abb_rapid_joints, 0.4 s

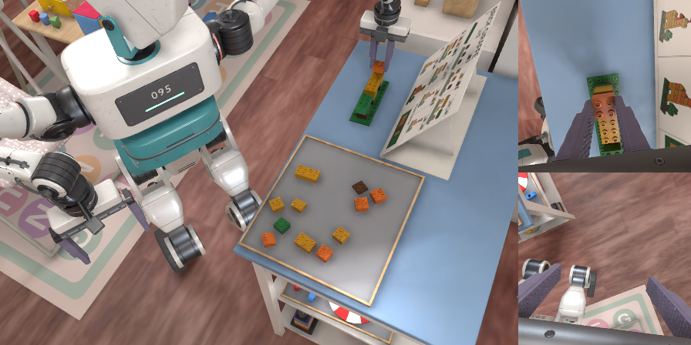R joints -25 135 41 117 129 -79 48, 369 -241 990, 0 0 -100, 0 -100 0, 128. L joints 92 123 -87 103 -90 95 -77, 175 634 855, 0 0 -100, 83 55 0, 30. Torso joints 270. Camera 932 -99 1829, -53 20 -82, 50 86 -11
T_ROB_R: MoveAbsJ [-24.9,134.9,40.9,116.6,129.1,-78.8,48.2], vmax, fine, tool0;
T_ROB_R: g_MoveTo 128.0;
T_ROB_L: MoveAbsJ [92.4,122.5,-87.4,102.5,-90.1,94.6,-76.6], vmax, fine, tool0;
T_ROB_L: g_MoveTo 30.3;
Set_torso [269.8];

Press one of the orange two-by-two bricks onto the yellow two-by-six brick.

T_ROB_L: MoveAbsJ [92.3,122.5,-88.0,102.7,-90.3,93.8,-76.4], vmax, fine, tool0;
T_ROB_L: g_MoveTo 20.3;
